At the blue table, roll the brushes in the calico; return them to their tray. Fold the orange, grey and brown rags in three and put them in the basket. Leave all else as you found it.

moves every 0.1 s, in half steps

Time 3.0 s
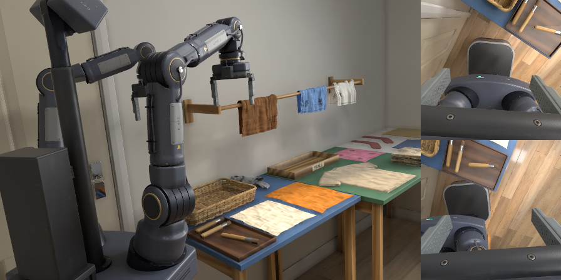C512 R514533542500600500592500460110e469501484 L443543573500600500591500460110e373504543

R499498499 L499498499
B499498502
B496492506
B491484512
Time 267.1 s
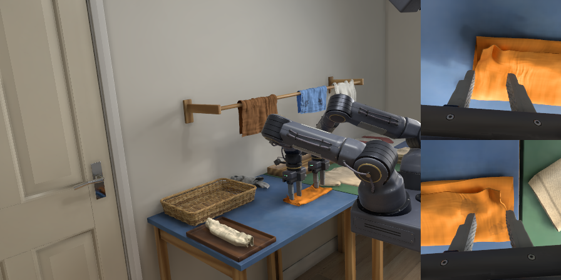C512 R616653665500600500577500564040e620552599 L580653635500600500577500564043e553561570

hold
hold
R500502497 L503502500
R500508497 L501508501
R499512499 L501512501
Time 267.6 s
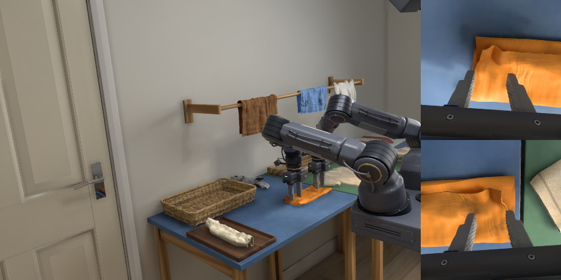C512 R616655665500600500577500564040e620552599 L580654635500600500577500564043e553561570

R499514499 L503514503
R500514497 L503514503e499516507
R500512497 L503512503e497518506
R500510497 L501510501
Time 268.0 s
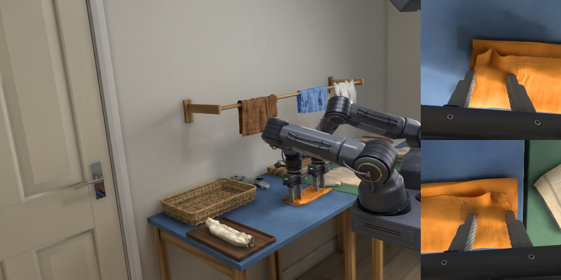C512 R616657665500600500577500564040e619554600 L581657636500600500577500564043e553564571

R500508497 L503508500500500500497
L503504500500500500509
hold
hold
hold
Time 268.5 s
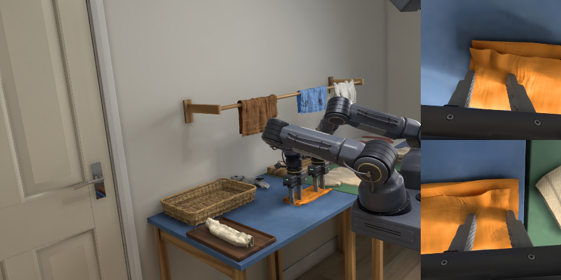C512 R616658665500600500577500564040e619554600 L581658636500600500577500564042e553565572

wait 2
R500502497500500500497 L501502499500500500497
R500502497500500500496 L503502500500500500496
R500502497499500501508 L503502500500500500508
L503502500501500499497
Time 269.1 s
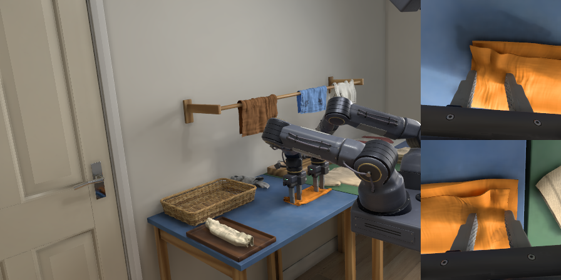C512 R616658665500600500577500564037e619555600 L581658636500600499577501564038e553565572

R501502499499500501497
hold
hold
L501502499500500500497
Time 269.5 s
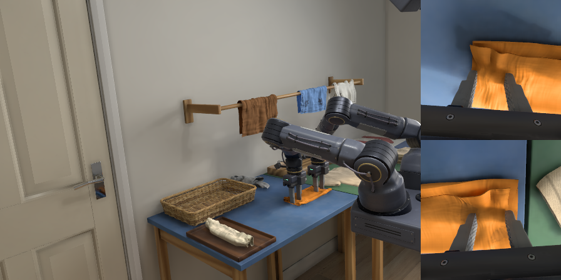C512 R615658665500600500577500564034e619554600 L581658636500600500577500564034e553565572

R501502499500500500508
R501502499500500500497 L501502499500500500497
hold
L501502499500500500497
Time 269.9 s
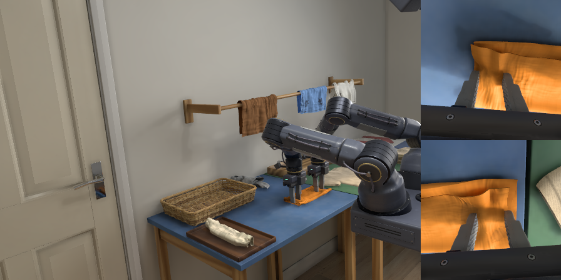C512 R615658665500600500577500564036e619555600 L581658636500600500577500564029e553565572

R501502499
L504502498500500500497
R501502499500500500497
L501502499500500500497
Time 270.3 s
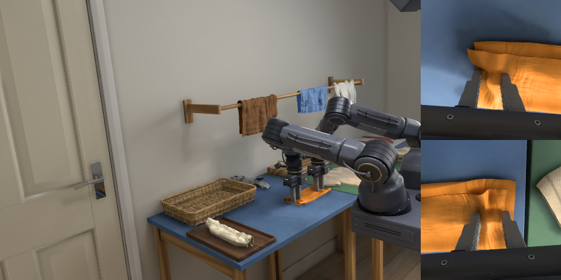C512 R615658665501600500577499564029e619555600 L581658636500600500577500564024e553565572

R501502499500500500497
L500502497500500500497
R503502500500500500497
L500502497500500500497
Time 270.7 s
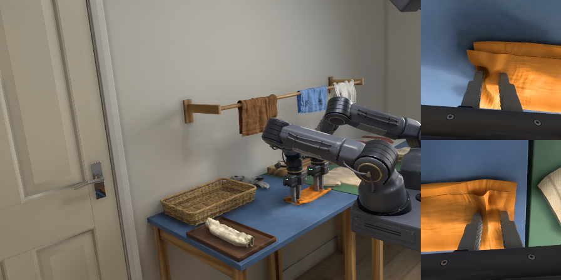C512 R615658664500600500577500564025e619555600 L581658636500600500577500564021e553565572

R504502501500500500497
L498504496499500501497
R504502501500500500497
hold
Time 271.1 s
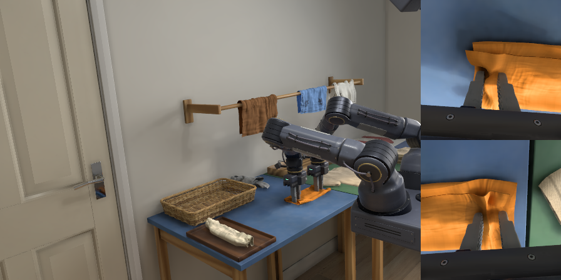C512 R615658664500600499577501564021e619554600 L581658637500600500577500564018e553565572

hold
L498504496
hold
R506502500
R504504498 L500504497499500501497
L503504497499500501496
R501502499501500499497 L503504497500500500508
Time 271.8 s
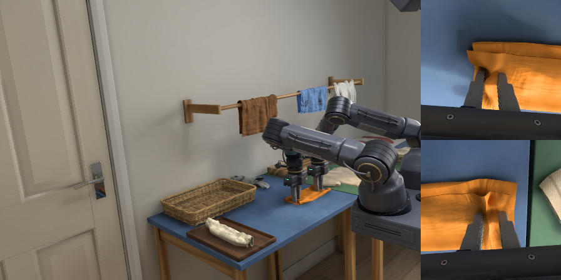C512 R615658664500600500577500564021e619554600 L582658637500600500577500564017e554565572

R501502499500500500496
R500502497500500500508 L501504499500500500497
L503504500
R500504497501500499497 L503502500
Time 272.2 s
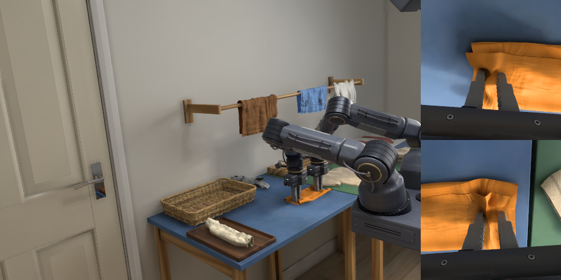C512 R614658664500600500577500564017e619554600 L582658637500600501577499564016e554565572

L504502498
R500502497 L506504500
R500502497 L506504500499502501497
hold
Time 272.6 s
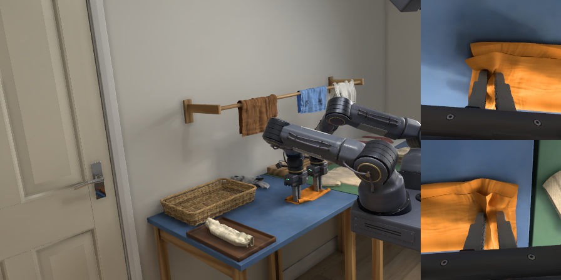C512 R614658664500600500577499564015e619555599 L583658637500600500577500564010e554565573

R501502499499500501497 L501502499500500500497
hold
R503502497500500500497 L500504497
hold
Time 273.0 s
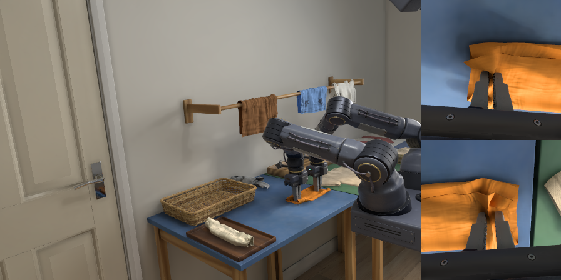C512 R613658663500600500577500564011e619554599 L583658638500600501577499564006e554565573

R504504498
R504504501500500500497
hold
hold
hold
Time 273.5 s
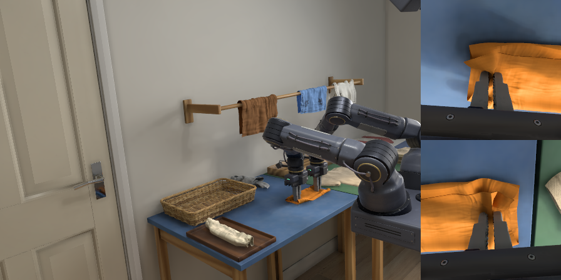C512 R613658663500600500577500564007e619554599 L583658638500600501577499564006e554565573

R503488500501500499497 L500488497497500500497
R503474500e503492489 L500474497
R503460500e504486487 L500460497
R501452499500500500500e505482486 L498454496500500503506
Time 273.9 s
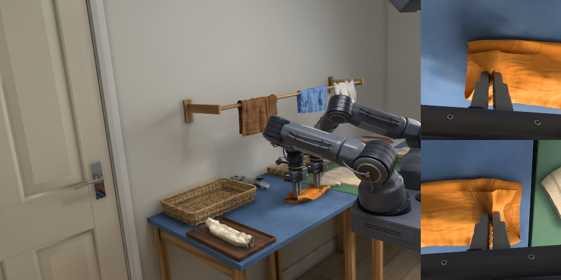C512 R613652663500600500577500564004e619552597 L583652638501600500577499564003e555562572

R499444499 L496444496
R497442500501500499506 L491442495499500501506
R494438500 L489438495e498474482
R494438500 L490440496e498478482
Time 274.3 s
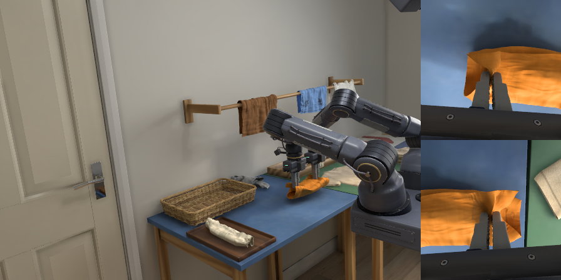C512 R611642662500600500577500564004e622547594 L582642638500600500577500564004e555556569

R496442499500500500500 L489444495
R497446500 L489446495
R499456501 L491456495
R499466501 L493466496
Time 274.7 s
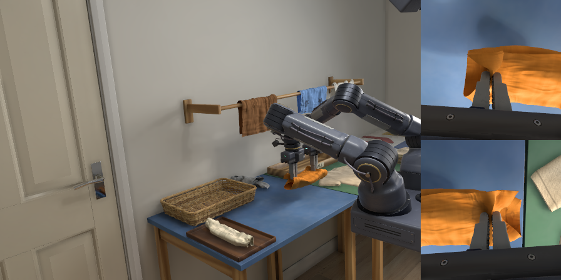C512 R609631662499600500577501564004e624542592 L580631637500600500577500564003e555551566

R503482500 L496480496
R504492501
hold
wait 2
R500490500503500503500e498500496 L494492497504500501500
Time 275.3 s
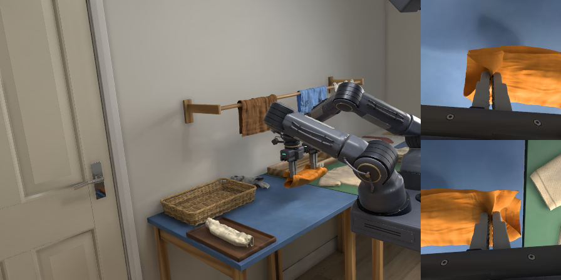C512 R609630662500600500577501564004e625541591 L580629637500600500577500564003e555550565

R496482499503500508500e504492490 L490482496509500503500
R493476496505500513500 L489476495511500503500
R491474495505500513500 L490476493513500501500
R491476497504500510500 L491476495513500501500
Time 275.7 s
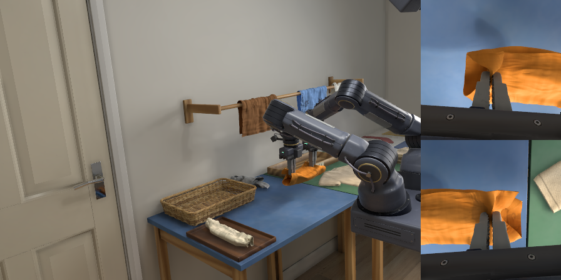C512 R607626661492600502577505564004e627538589 L578626637499600508577495564003e554547560

R493480496503500508500 L493480496510500501500
R496490499503500506500
R500496500 L499494499501500501500
hold
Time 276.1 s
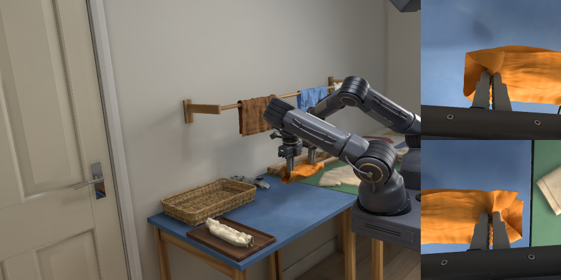C512 R606623661488599504576507564004e628536588 L577623636499599512577493564003e554545557

hold
L501500499
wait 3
B500501500
B502506500
B504516500
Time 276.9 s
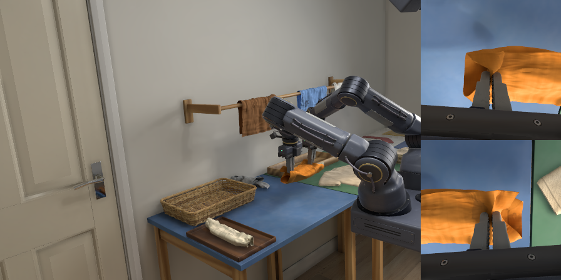C512 R605623661488599504576507564004e628536587 L576623636499599512577493564003e553545557

B508528500
B511539499
B514549499
B515555499
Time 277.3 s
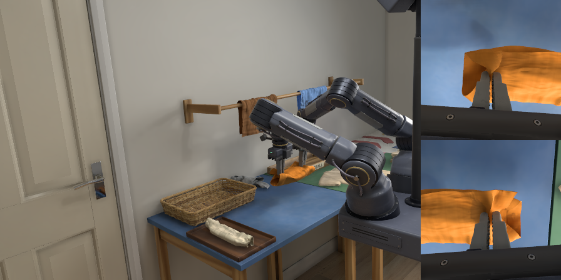C512 R591623655488599504576507564004e614536581 L562623630499599512577493563003e539545551

B516561500
B517564500
B518566499
R501498499 B518565499
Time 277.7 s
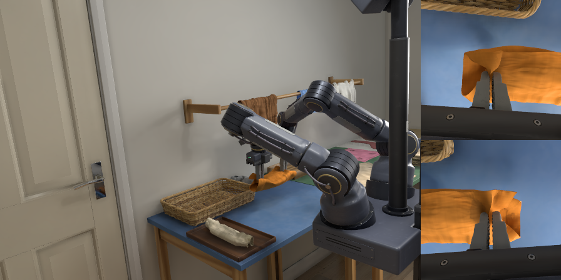C512 R567623643488599504576507564004e589536570 L537623618499599512577493563003e514545540

B517562499
B516556500
B514549500
B510538500
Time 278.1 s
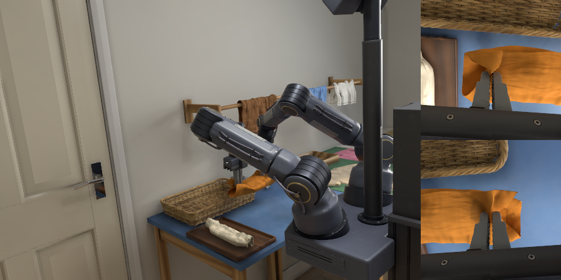C512 R544623633488599504577506564004e567535560 L515623608499599512577493563003e492545530

B507529499
B504517499
hold
hold
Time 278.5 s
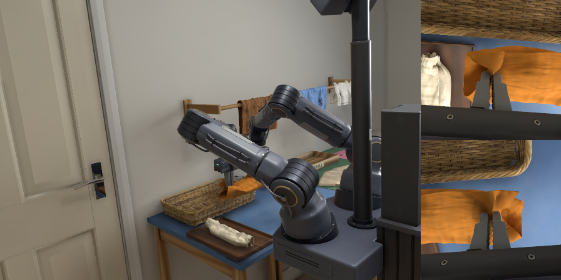C512 R537623629488599504577507564004e559535556 L507623605499599512577493563003e484545526

hold
hold
hold
hold
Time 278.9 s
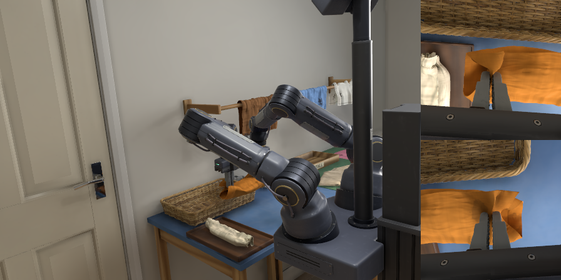C512 R537623630488599504577507564004e559536556 L508623605499599512577493563003e484545526

hold
R480498503501500501500 L480498503501500501500
R456500508504500504500 L456498508504500504500
R438500513506500506500 L438500513506498506500
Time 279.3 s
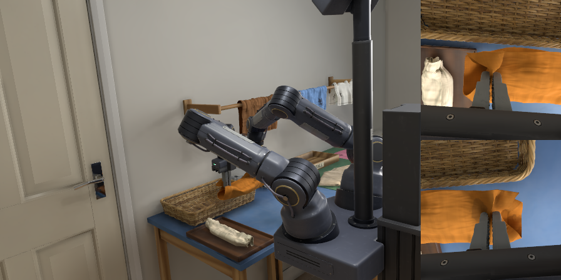C512 R533623630487599505577507564004e558537556 L503623606498599513577493563003e484545525

R432500516506500506500 L434500514506498506500
R434500520507500504500e479532513 L434498517506500506500
R435500524e478536520 L434498523504500504500
R440504531e480540536 L438504532
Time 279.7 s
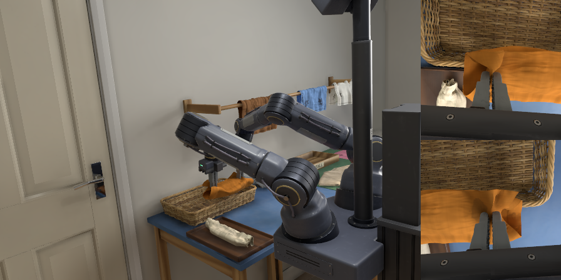C512 R518624634485598509577506564004e554543559 L489623610495598517577493563003e482547524

R443508539e483542550 L443510539
R449516542499498501500e484546557 L447516541499500499500
R458520538497498500500 L457520536
R474532525497500497500 L474530525496500499500
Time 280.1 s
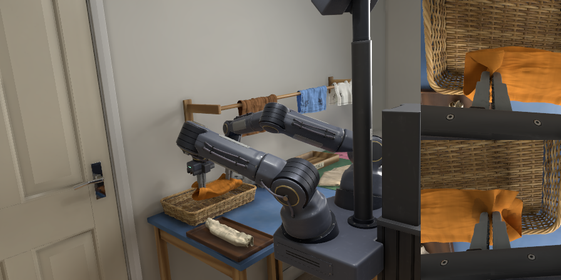C512 R507627642485599508576507565004e551552569 L478627618496599516577493563003e481555531

R490538513496500496500 L489538512494500497500
R499548504493500493500 L499548504490500496500e502546530
R501556501490500490500 L501554501489500495500
R501556501493500490500 L503554500489500495500
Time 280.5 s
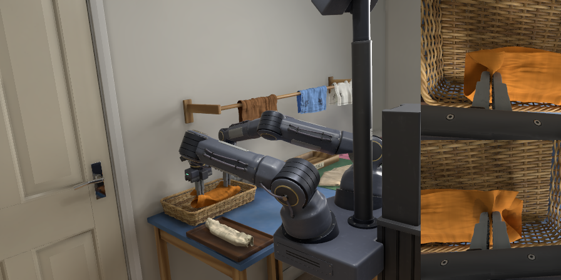C512 R505637644490599503577506564004e550560576 L476637620499599510577494564003e482563537

R503548500494500494500 L501548499493500496500
R504542498496500496500 L503542497494500497500
R504538498496500496500 L503538497494500497500
R503538500 L501538499
